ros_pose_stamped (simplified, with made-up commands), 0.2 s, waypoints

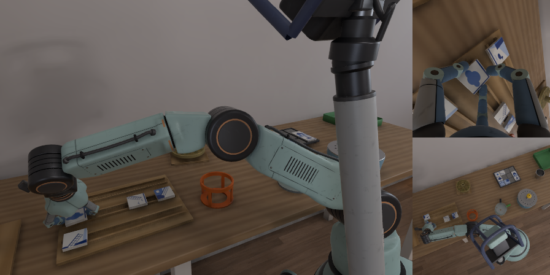R 576 420 821, 55 -25 -80, 1 -95 30, 44, tips 0 -35 146, 17 10 142, -28 21 146. Base. Camera -61 614 1260, 60 -70 -39, -76 -64 -2
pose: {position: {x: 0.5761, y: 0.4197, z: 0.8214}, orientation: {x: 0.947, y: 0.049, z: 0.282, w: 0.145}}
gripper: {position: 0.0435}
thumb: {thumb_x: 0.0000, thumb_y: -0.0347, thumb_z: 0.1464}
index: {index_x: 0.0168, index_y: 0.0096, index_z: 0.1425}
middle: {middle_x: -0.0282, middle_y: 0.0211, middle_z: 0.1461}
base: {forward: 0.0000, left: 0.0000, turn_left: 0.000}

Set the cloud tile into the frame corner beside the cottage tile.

pose: {position: {x: 0.5761, y: 0.4197, z: 0.8224}, orientation: {x: 0.947, y: 0.049, z: 0.282, w: 0.145}}
gripper: {position: 0.0290}
thumb: {thumb_x: 0.0000, thumb_y: -0.0234, thumb_z: 0.1433}
index: {index_x: 0.0157, index_y: 0.0092, index_z: 0.1426}
middle: {middle_x: -0.0180, middle_y: 0.0061, middle_z: 0.1420}
base: {forward: -0.0002, left: 0.0001, turn_left: 0.000}
